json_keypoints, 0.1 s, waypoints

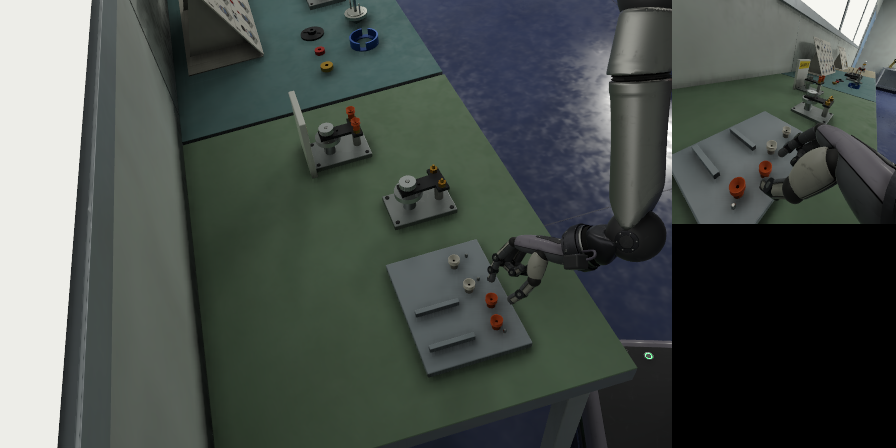R 444 84 51, 52 37 -77, 58 -81 0, 21, tips 13 16 105, 13 62 106, 6 37 63, -8 34 55. Base. Camera 516 628 817, 19 -65 -74, -98 -12 -15
{"arm": {"points": [381.7, 39.5, 142.5, 432.5, 101.0, 50.6, 456.2, 67.9, 50.6], "thumb": [12.7, 16.0, 104.6], "index": [12.7, 62.0, 105.6], "middle": [5.6, 36.7, 62.6], "ring": [-8.3, 33.6, 55.1]}, "base": [0.0, 0.0, 0.000]}

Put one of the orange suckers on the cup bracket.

{"arm": {"points": [390.4, 43.9, 132.8, 442.0, 102.1, 39.9, 462.0, 74.6, 39.9], "thumb": [13.2, 21.9, 104.1], "index": [13.2, 56.2, 105.1], "middle": [5.6, 36.7, 62.3], "ring": [-8.4, 33.7, 54.6]}, "base": [0.1, -1.0, 0.000]}
